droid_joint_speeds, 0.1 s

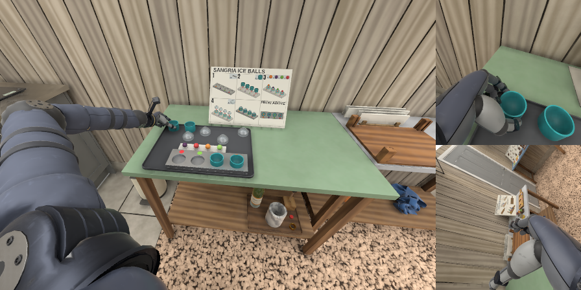R joints 54 72 12 137 60 -95 148, 421 -355 496, 89 45 7, 45 -85 -29, 96, tips 15 -12 123, 21 106 124, 4 106 125, -13 107 122, -28 104 102. L joints -60 103 26 72 64 -6 106, 585 654 39, 62 -32 -72, -47 -88 0, 33, tips 15 -13 124, 15 -77 126, 6 -43 72, -10 -41 63, -21 -39 57. Torso joints 595. Base. Head 34 41. Camera 120 48 516, 63 42 -65, 56 -83 0

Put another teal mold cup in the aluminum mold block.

[0.00, 0.00, 0.01, 0.00, 0.00, 0.00, 0.00, 0.00, 0.000, 0.000, 0.000, 0.000, 0.000, 0.000, 0.000, 0.000, 0.000, 0.000, 0.000, 0.000, 0.000, 0.000, 0.000, 0.14, 0.02, -0.14, 0.01, 0.13, 0.00, -0.09, 0.82, 0.008, -0.025, -0.011, 0.011, 0.032, -0.010, 0.000, 0.000, -0.013, 0.000, 0.000, -0.023, 0.008, -0.001, -0.012, 0.000, 0.000, 0.000, 0.00, 0.00, 0.00]
